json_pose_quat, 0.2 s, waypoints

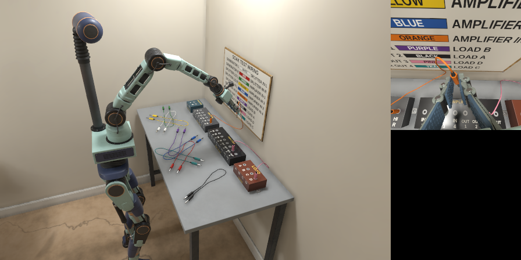R 745 28 271, 64 4 -77, 27 -95 17, 14. Base. Camera 41 -1360 1098, 25 80 -54, 95 -30 0
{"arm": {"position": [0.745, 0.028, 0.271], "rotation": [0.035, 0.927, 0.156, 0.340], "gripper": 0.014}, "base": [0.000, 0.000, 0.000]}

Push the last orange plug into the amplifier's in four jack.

{"arm": {"position": [0.711, 0.029, 0.219], "rotation": [0.014, 0.917, 0.093, 0.389], "gripper": 0.001}, "base": [0.000, 0.000, -0.001]}
